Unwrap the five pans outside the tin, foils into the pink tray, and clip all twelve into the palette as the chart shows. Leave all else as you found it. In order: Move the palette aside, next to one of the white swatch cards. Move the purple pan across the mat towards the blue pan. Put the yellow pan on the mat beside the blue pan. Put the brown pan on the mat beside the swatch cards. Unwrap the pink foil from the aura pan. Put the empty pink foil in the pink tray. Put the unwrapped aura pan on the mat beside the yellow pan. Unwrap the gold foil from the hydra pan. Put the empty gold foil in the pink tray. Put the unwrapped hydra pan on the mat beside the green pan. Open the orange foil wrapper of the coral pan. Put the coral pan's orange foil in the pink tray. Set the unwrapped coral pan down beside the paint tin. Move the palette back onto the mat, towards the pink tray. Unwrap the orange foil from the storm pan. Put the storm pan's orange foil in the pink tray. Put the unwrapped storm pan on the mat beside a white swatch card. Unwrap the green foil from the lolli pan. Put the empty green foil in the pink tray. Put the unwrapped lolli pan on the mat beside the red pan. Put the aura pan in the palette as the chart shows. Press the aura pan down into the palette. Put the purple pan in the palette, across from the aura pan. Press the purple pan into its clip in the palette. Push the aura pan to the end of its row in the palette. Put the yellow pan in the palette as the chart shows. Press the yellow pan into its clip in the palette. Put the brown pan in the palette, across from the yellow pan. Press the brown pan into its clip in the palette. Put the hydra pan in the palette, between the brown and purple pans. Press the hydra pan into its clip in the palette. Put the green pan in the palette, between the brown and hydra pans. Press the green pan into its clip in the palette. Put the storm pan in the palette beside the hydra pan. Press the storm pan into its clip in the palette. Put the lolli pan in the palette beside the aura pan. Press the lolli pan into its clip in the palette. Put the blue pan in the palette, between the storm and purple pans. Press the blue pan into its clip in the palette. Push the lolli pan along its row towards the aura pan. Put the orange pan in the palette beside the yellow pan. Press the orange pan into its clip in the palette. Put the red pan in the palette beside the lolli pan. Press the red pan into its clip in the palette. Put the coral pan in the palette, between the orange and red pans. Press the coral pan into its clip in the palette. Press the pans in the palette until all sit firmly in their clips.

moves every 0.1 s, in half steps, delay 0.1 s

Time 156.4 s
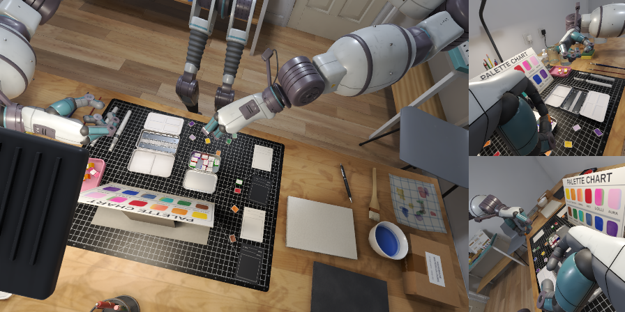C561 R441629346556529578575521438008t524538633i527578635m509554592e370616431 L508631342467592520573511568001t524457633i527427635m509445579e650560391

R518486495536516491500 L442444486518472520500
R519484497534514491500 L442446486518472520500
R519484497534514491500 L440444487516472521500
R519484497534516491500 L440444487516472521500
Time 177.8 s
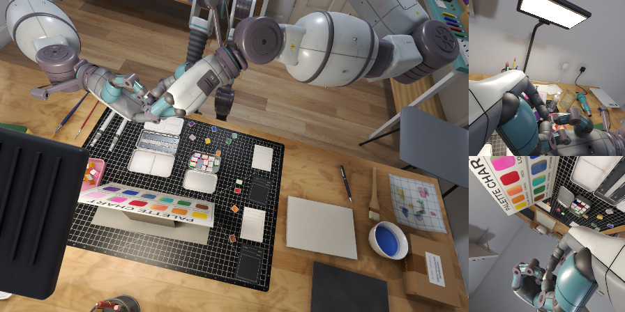C561 R474598336574436478561577479008t524538633i526577636m509556578e359616454 L471600335425564517522500598001t524459633i527430636m509445579e631576374

Rm500499507
R495504503t501501500m500500507 L508494498
R487512505i500500499m500500508 L524482494500502496500
R478518510m500500507 L541488491497508490500
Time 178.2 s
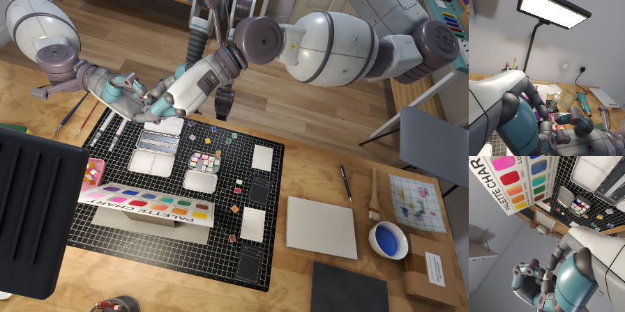C561 R474599336574436478561577479009t524537633i526578636m509554584e359616454 L471600335425564517522500598001t524459633i527430636m509445579e631575374

R475518516m499500506 L553514493491514484500e538456523
R479512521 L564546496486518478500e541462530
R487502521m500500502 L571564497484522475500
R495500516 L574574498483524473500
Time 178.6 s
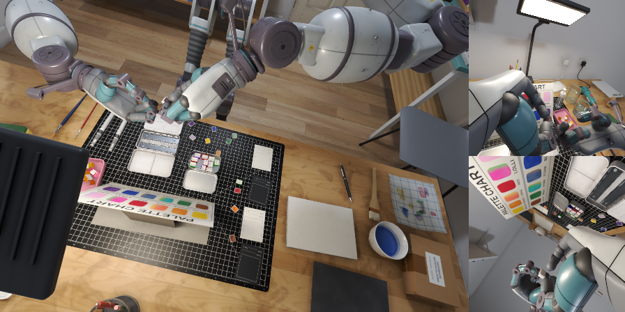C561 R469602339574436478560577479009t524537633i526578635m508555592e358616459 L482603334434573518530503595001t525459633i527430636m509445579e638568378

L576576497483524473500
L576576497483524473500
L576576497483522473500e527482528
L574576498483522473500
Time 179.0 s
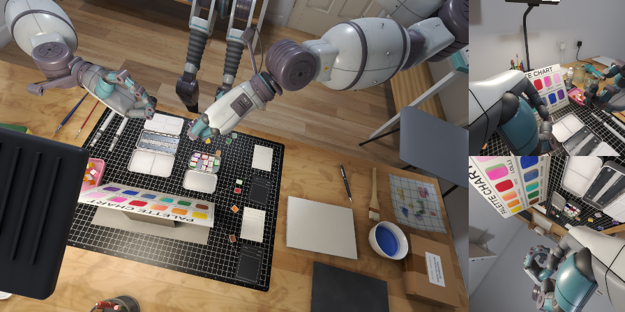C561 R468602341574436478561577479009t524537633i526578635m509554593e357616461 L498619333452586518547508588001t525459633i527430636m509445579e646564385

L574576498483524473500
L573578501483524473500
L573578501483524473500
L573578501482522471500
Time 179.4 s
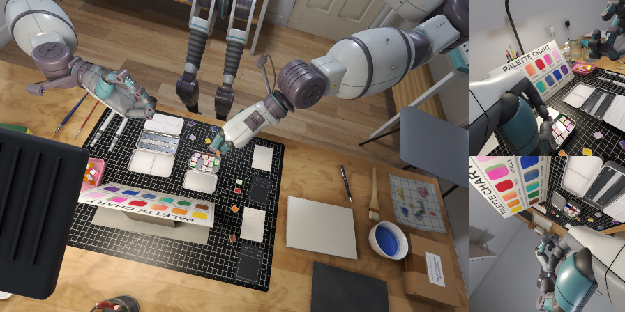C561 R468602341574436478561577479009t524537633i526578635m509554593e357616461 L514635333471595512562509578001t525459633i527430636m509445579e650562391

L574576498482522471500e510496515
L562574500485520476500e508496510
L541572500488516482500
L522564502491512487500
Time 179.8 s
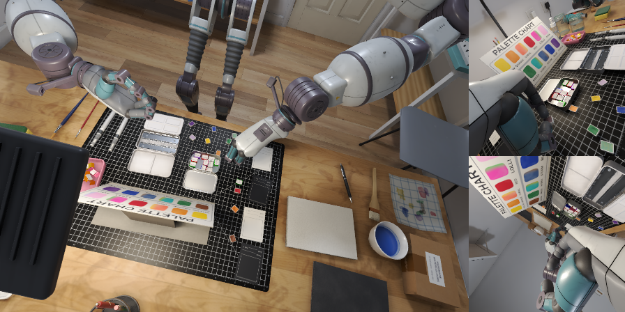C561 R468602341574436478561577479009t524537633i526578635m509554593e357616461 L529651332490599503575505566001t525459633i527430636m509445579e653562395

L505552502493508492500
L500532500495504496500
hold
hold
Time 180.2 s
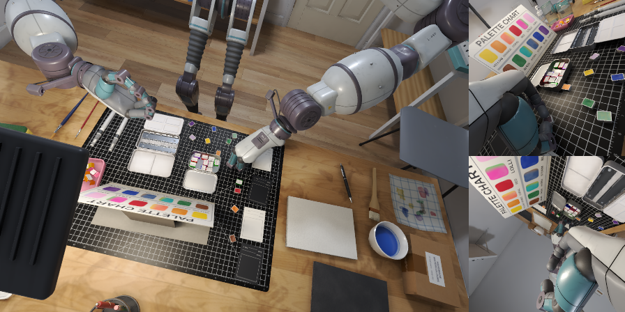C561 R468602341574436478561577479009t524537633i526578635m509554593e357616461 L532662332497600498579504561001t525459633i527431635m509445579e652565394

hold
hold
L500500500
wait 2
L500502500
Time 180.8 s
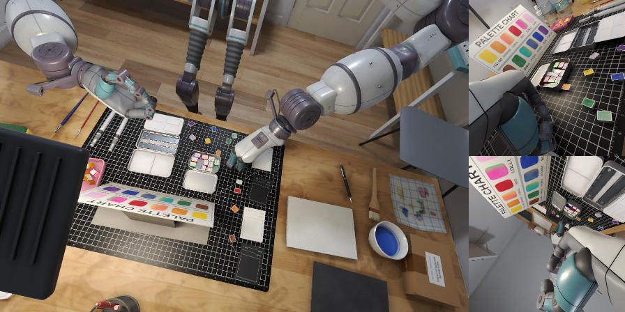C561 R468602341574436478561577479009t524537633i526578635m509554593e357616461 L532662332497600498579504561001t525459633i527431635m509445579e652565394

L500500500
hold
hold
hold
hold
